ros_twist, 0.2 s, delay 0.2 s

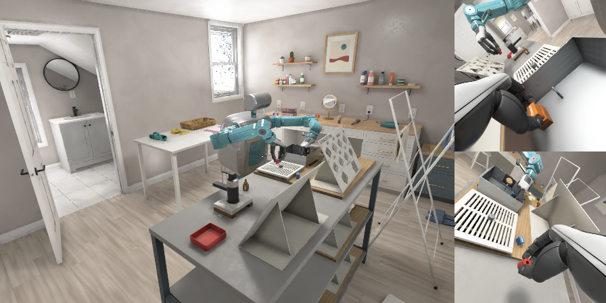R 536 -325 171, 0 0 -100, 40 92 0, 10, tips 15 31 124, 21 57 125, 4 55 126. L 501 48 65, -1 -13 -99, -1 99 -13, 25, tips 15 -26 124, 21 -65 125, 4 -66 125. Base. Camera 1250 -1461 665, -66 68 -32, 73 69 -4

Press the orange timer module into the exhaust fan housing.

right_twist: {linear: {x: 0.000, y: 0.000, z: 0.000}, angular: {x: 0.00, y: 0.00, z: 0.00}}
right_gripper: {position: 0.000}
right_thumb: {thumb_x: 0.000, thumb_y: 0.000, thumb_z: 0.000}
right_index: {index_x: 0.000, index_y: 0.000, index_z: 0.000}
right_middle: {middle_x: 0.000, middle_y: 0.000, middle_z: 0.000}
left_twist: {linear: {x: 0.000, y: 0.004, z: 0.006}, angular: {x: 0.00, y: 0.00, z: 0.00}}
left_gripper: {position: 0.028}
left_thumb: {thumb_x: 0.000, thumb_y: 0.011, thumb_z: 0.000}
left_index: {index_x: 0.001, index_y: -0.018, index_z: 0.001}
left_middle: {middle_x: -0.001, middle_y: -0.017, middle_z: 0.002}
cmd_vel: {linear: {x: 0.000, y: 0.000}, angular: {z: 0.00}}
